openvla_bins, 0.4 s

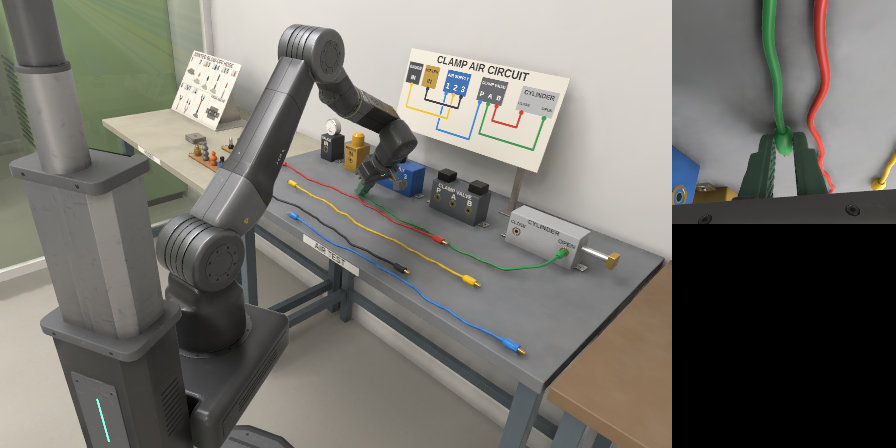R 77 -99 1394, -37 51 78, -80 26 -55, 15. Base. Camera 603, 4 -88 -48

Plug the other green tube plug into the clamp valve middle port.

138 97 100 129 147 137 1 128 128 128
